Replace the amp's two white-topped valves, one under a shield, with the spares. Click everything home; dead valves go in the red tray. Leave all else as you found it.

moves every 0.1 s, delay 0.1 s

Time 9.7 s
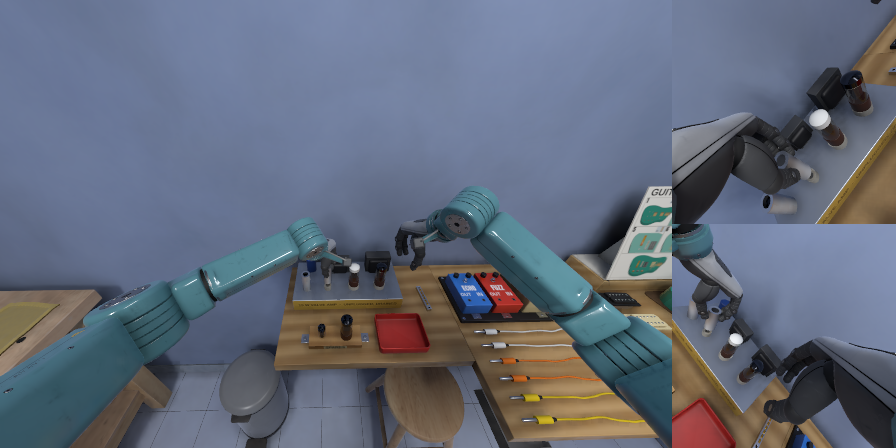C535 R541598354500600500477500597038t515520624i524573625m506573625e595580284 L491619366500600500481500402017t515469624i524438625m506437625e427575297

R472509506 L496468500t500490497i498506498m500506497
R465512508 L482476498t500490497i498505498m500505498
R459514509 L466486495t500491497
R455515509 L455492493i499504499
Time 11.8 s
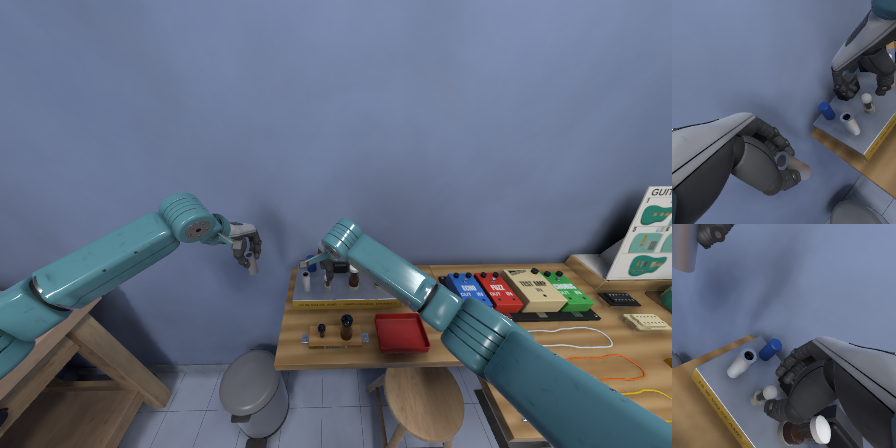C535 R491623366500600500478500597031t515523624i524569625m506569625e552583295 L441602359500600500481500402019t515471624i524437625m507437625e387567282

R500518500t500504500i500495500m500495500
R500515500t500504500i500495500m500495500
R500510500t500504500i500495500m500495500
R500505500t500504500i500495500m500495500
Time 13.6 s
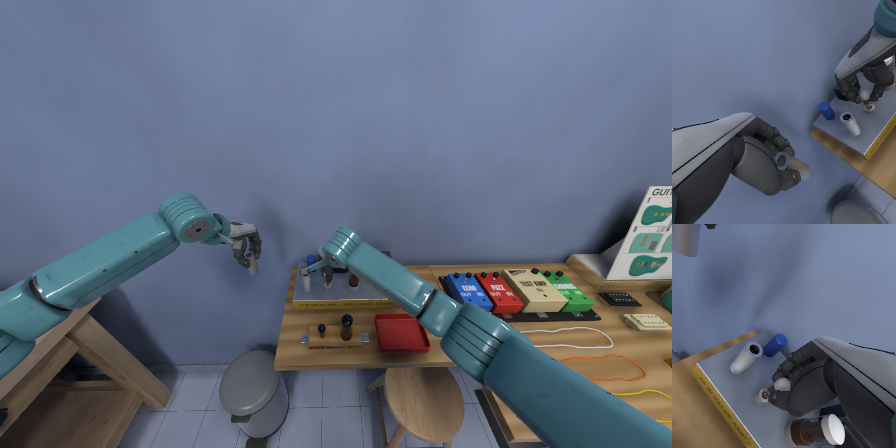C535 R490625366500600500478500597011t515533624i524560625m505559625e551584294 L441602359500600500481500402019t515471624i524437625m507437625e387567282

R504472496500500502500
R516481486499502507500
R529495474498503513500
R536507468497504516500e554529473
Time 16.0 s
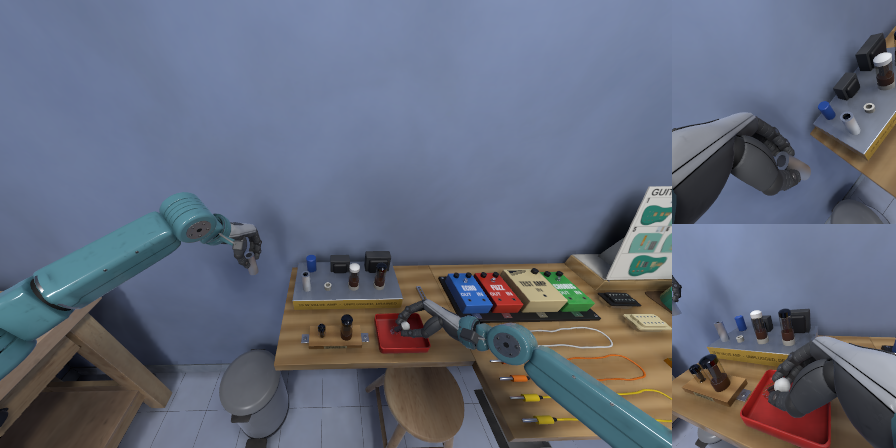C535 R540636331424565498497500600011t515533624i524559625m507559625e610596243 L441603359500600500481500402019t515471624i524437625m507437625e387567282

R500515500t501518494i498489496m499492496
R500518499t501517494i498490496
R500516499t501515495m500493497
R500510500
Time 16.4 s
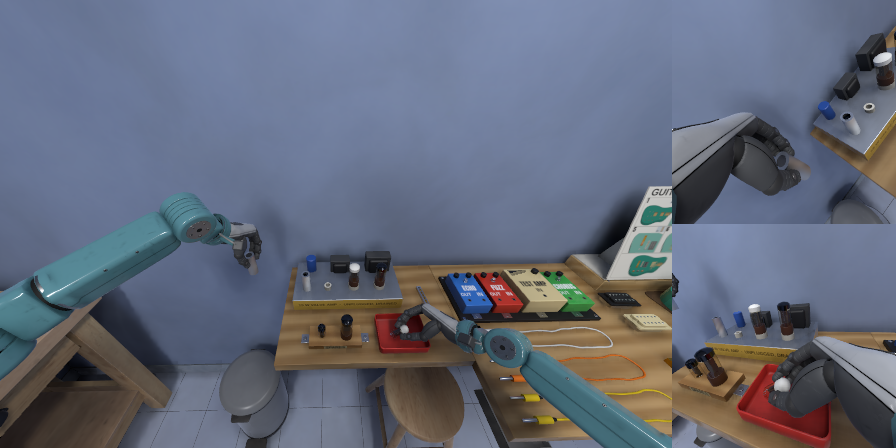C535 R540641331424565498497500600011t515533624i524559625m506559625e608597243 L441603359500600500481500402019t515471624i524437625m507437625e387567282

Rt501514495i498491497
hold
Rm500494497
Rt501511497i498493498m500495498
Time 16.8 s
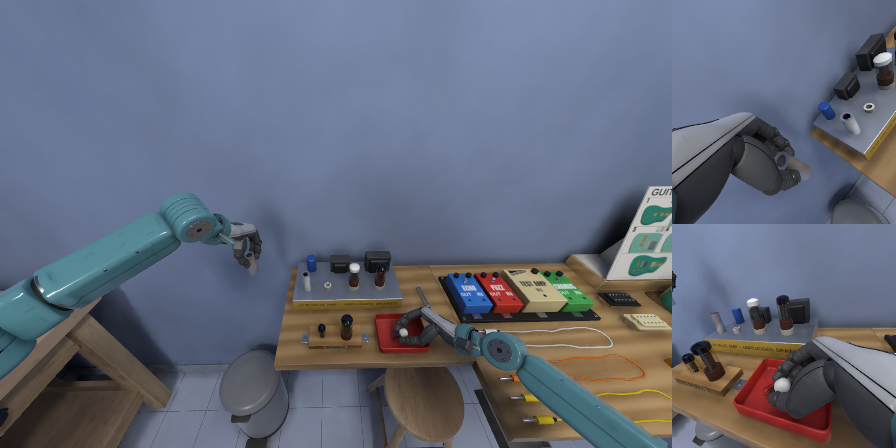C535 R540644331424565498497500600012t515533624i524559625m506559625e607598243 L441603359500600500481500402019t515471624i524437625m507437625e387567282

R500501500t500504499i499498499m500498499
Rt500499500i500501500m500501500 Lt501490497i499506498
Rt500499500
R500498500t500498500i500502500m500502500
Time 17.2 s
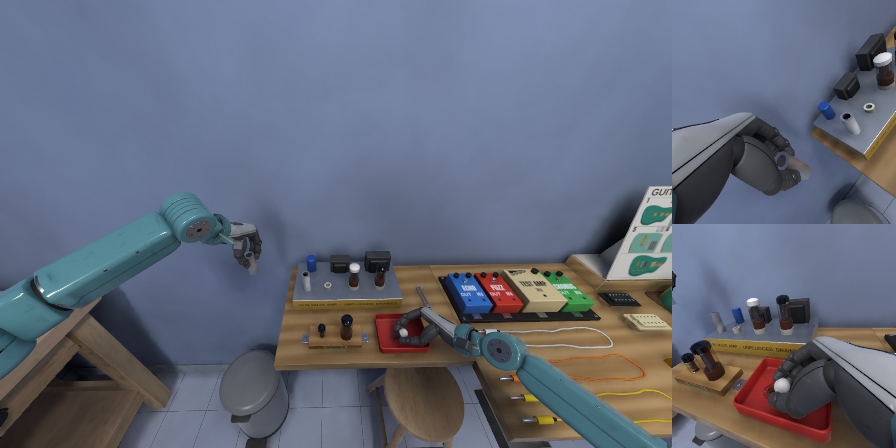C535 R540644331424565498497500600014t515531624i524561625m506560625e607598243 L441603359500600500481500402018t515471624i524437625m507437625e387567282

R502492500t500498500i500502500m500502500
R504485500t500495500i500507500m500508500
R506480500t500490500i500511500m500511500
R505478500t500492500
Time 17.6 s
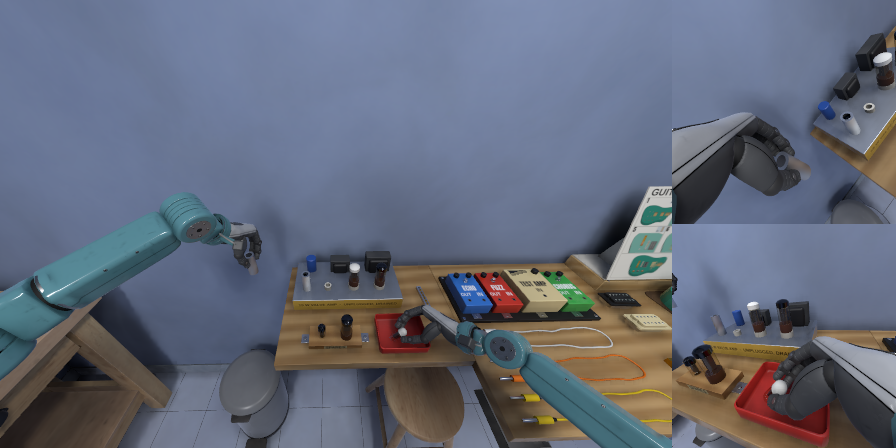C535 R541639331424565498497500600024t515527624i524566625m506566625e610596243 L441603359500600500481500402018t515470624i524438625m507437625e387567282

R497475501500499497500m500505500
R486475501501498492500
R473480500501497487500
R463486500502496484500
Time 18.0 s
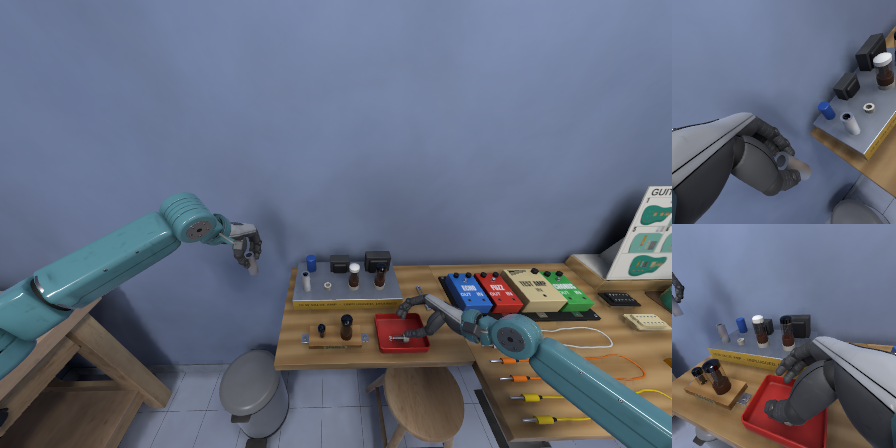C535 R538630331429571497495499600037t515521624i524573625m506573625e610594247 L441603359500600500481500402018t515470624i524438625m507437625e387567282

R458488501503496483500
R458489501503497483500
R458489501502497482500
R458489501502496482500
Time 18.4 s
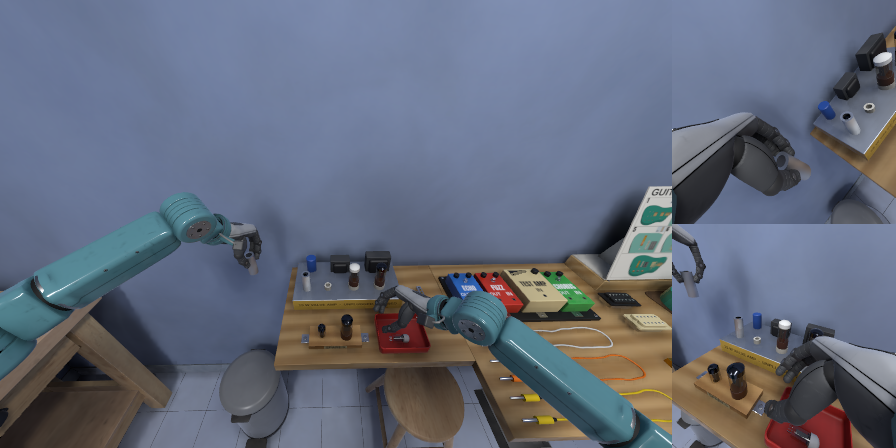C535 R523626331447584496490498600038t515520624i524573625m506573625e600600255 L441603359500600500481500402018t515470624i524438625m507437625e387567282

R458489500503496482500
R458490500503496482500
R458490500502496483500
R458492500502496483500
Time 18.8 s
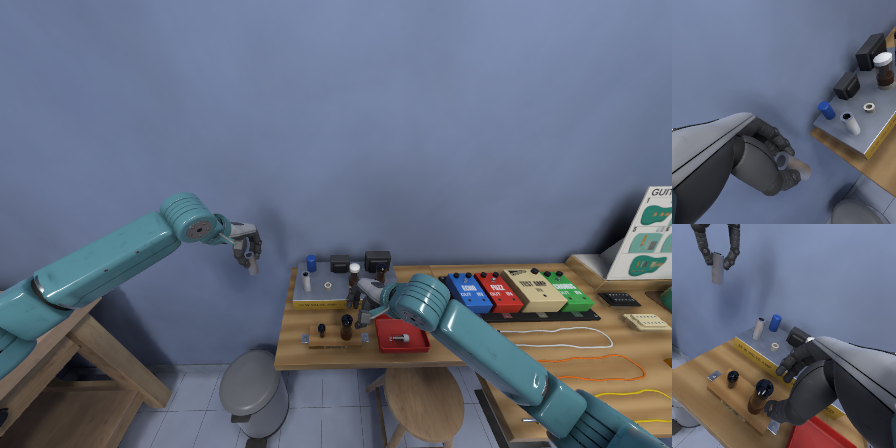C535 R504621332474597498484498599038t515520624i524573625m506573625e577601275 L441603359500600500481500402018t515470624i524438625m507437625e387567282

R458496499502496482500
R461503499502496484500
R475516500501497490500e474494509
R490527500501499495500
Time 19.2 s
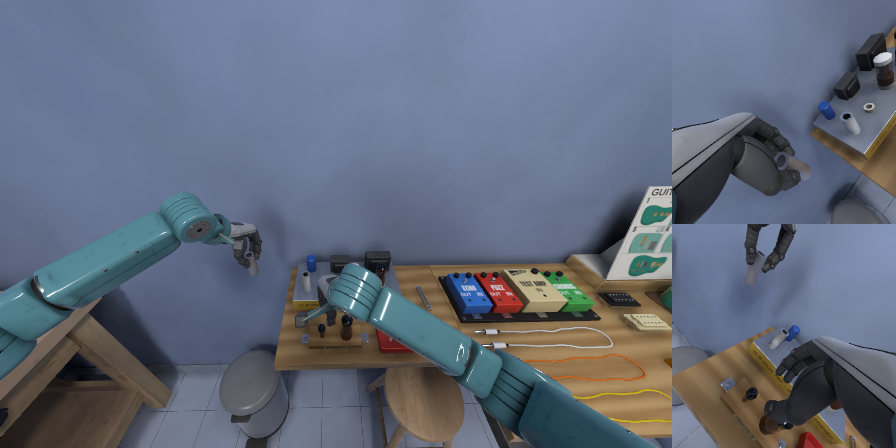C535 R490620332496600499479500598038t515520624i524573625m506573625e561598283 L441603359500600500481500402018t515470624i524438625m507437625e387567282

R499526500
R500519499
R500510499
hold
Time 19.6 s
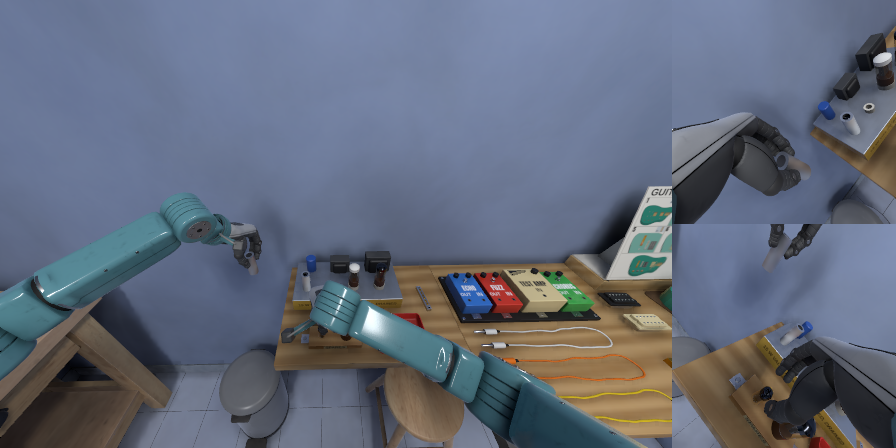C535 R487630332501600500478500598038t515520624i524573625m506573625e559599282 L441603359500600500481500402018t515470624i524438625m507437625e387567282

hold
hold
hold
R500506501t501504500i500495500m500495500
R500512502
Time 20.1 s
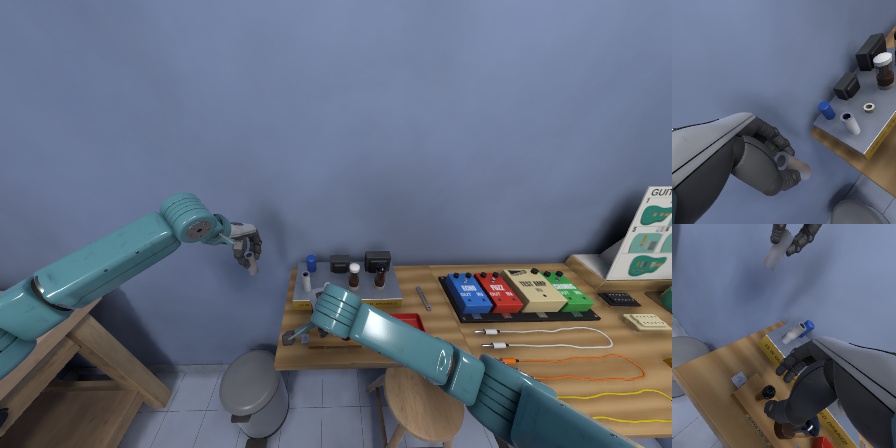C535 R487631332500600500478500598037t515520624i524573625m506573625e559600281 L441603359500600500481500402018t515470624i524438625m507437625e387567282

R500516501t500504500i500495500m500495500
R500518500t500503500i500495500m500495500
R500516500t500503500i500495500m500495500
R500511500t500503500i500495500m500495500
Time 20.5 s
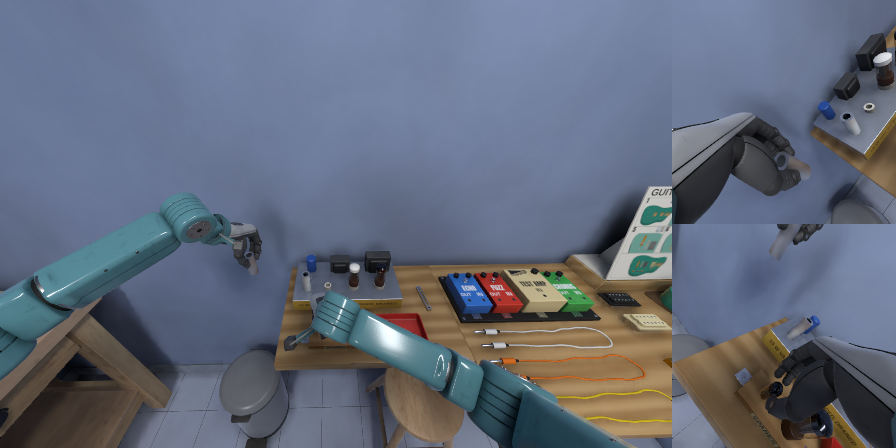C535 R487637332500600500478500598027t515525624i524567625m506567625e559601279 L441603359500600500481500402018t515470624i524438625m507437625e387567282

R500505500t500503500i500495500m500495500
Rt500503500i500495500m500495500
R500500500t500503500i500494500m500495500
Rt500504500i500494500m500495500
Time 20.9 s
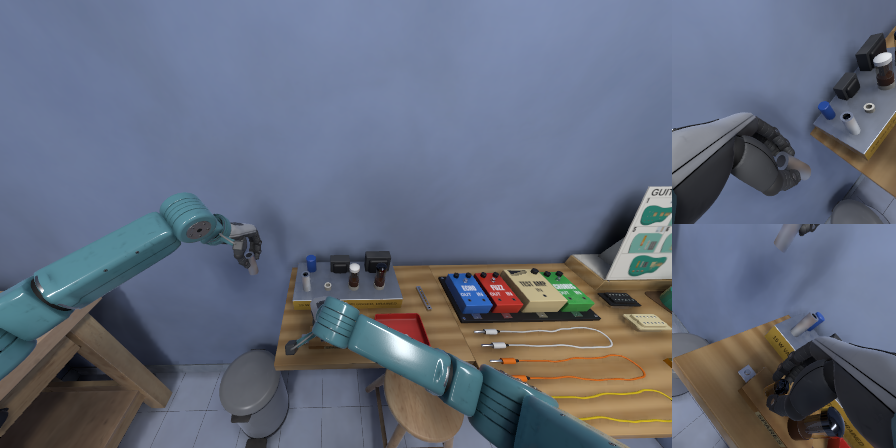C535 R487640332500600500478500598017t515528624i524561626m506560625e559602278 L441603359500600500481500402018t515470624i524438625m507437625e387567282

Rt499500500i499499500m500499500
Rt500504499i499498499m500499499
Rt501509498i499497498m500497498 Lt502490498
R500499500t501511497i499495498m500496497
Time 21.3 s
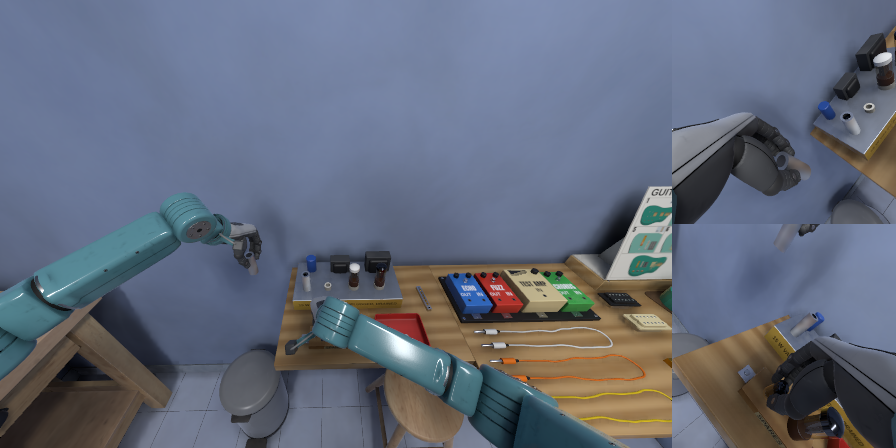C535 R487640332500600500478500598015t515528624i524558626m506559626e559602278 L441603359500600500481500402018t515470624i524438625m507437625e387567282

R500493500
R500486501i499494498m500494498
R501481508 Lt501493499i499503500m500503499
R502479518 Li499503499
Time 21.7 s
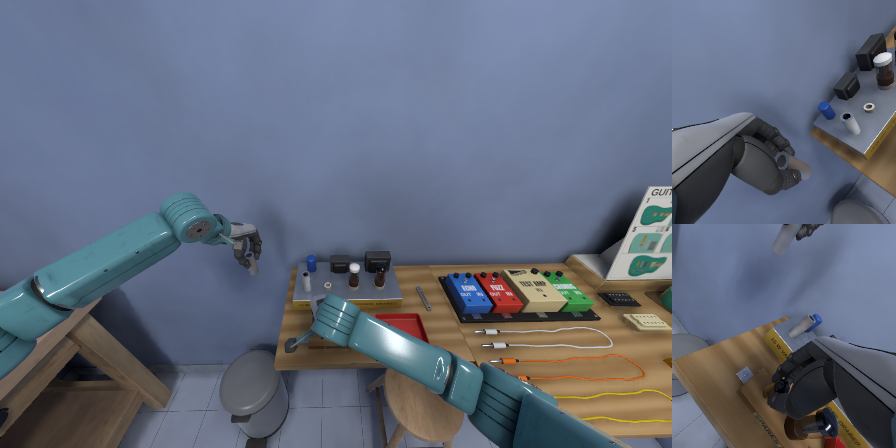C535 R487637332500600500478500598013t515530624i524558625m506559625e559602279 L441603359500600500481500402018t516471624i524438625m507437625e387567282

R502479530t501510498e496483519 Lt500493498i499504499
R503480539e495479521
R504479543
R504479544
